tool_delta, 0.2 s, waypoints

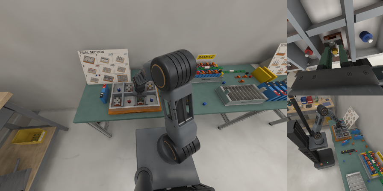R -26 624 406, 1 100 -1, 100 -1 -3, 22. Base. Head -5 56. Camera 718, 0 83 56, 100 0 0

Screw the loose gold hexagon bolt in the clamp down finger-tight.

R500500499499500443500 E500499
